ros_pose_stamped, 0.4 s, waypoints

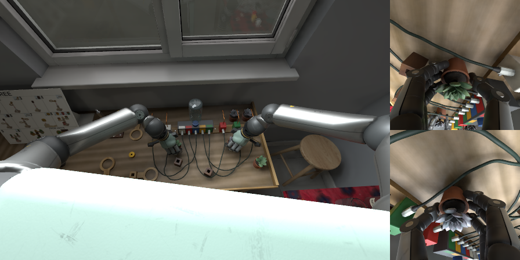R 479 -151 799, 6 24 -97, -96 29 1, 47, tips 0 -35 145, 23 24 147, 0 30 146, -23 16 146. L 423 150 803, 8 -25 -96, 94 34 -1, 47, tips 0 34 145, 23 -20 146, 0 -31 146, -23 -25 147. Base. Camera 120 8 1556, 48 6 -88, 12 -99 0
right_pose: {position: {x: 0.4789, y: -0.1510, z: 0.7992}, orientation: {x: -0.591, y: 0.797, z: 0.077, w: 0.097}}
right_gripper: {position: 0.0467}
right_thumb: {thumb_x: 0.0000, thumb_y: -0.0346, thumb_z: 0.1447}
right_index: {index_x: 0.0230, index_y: 0.0238, index_z: 0.1468}
right_middle: {middle_x: 0.0000, middle_y: 0.0298, middle_z: 0.1461}
right_ring: {ring_x: -0.0230, ring_y: 0.0158, ring_z: 0.1464}
left_pose: {position: {x: 0.4227, y: 0.1499, z: 0.8028}, orientation: {x: 0.570, y: 0.811, z: -0.080, w: 0.108}}
left_gripper: {position: 0.0473}
left_thumb: {thumb_x: 0.0000, thumb_y: 0.0336, thumb_z: 0.1445}
left_index: {index_x: 0.0230, index_y: -0.0198, index_z: 0.1463}
left_middle: {middle_x: 0.0000, middle_y: -0.0314, middle_z: 0.1463}
left_ring: {ring_x: -0.0230, ring_y: -0.0248, ring_z: 0.1466}
base: {forward: 0.0000, left: 0.0000, turn_left: 0.000}

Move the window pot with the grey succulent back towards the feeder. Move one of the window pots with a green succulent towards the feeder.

right_pose: {position: {x: 0.4788, y: -0.1510, z: 0.7984}, orientation: {x: -0.591, y: 0.797, z: 0.077, w: 0.097}}
right_gripper: {position: 0.0378}
right_thumb: {thumb_x: 0.0000, thumb_y: -0.0311, thumb_z: 0.1442}
right_index: {index_x: 0.0230, index_y: 0.0223, index_z: 0.1467}
right_middle: {middle_x: 0.0000, middle_y: 0.0283, middle_z: 0.1466}
right_ring: {ring_x: -0.0230, ring_y: 0.0138, ring_z: 0.1459}
left_pose: {position: {x: 0.4226, y: 0.1499, z: 0.8009}, orientation: {x: 0.570, y: 0.811, z: -0.080, w: 0.109}}
left_gripper: {position: 0.0324}
left_thumb: {thumb_x: 0.0000, thumb_y: 0.0308, thumb_z: 0.1440}
left_index: {index_x: 0.0230, index_y: -0.0183, index_z: 0.1459}
left_middle: {middle_x: 0.0000, middle_y: -0.0291, middle_z: 0.1457}
left_ring: {ring_x: -0.0230, ring_y: -0.0224, ring_z: 0.1459}
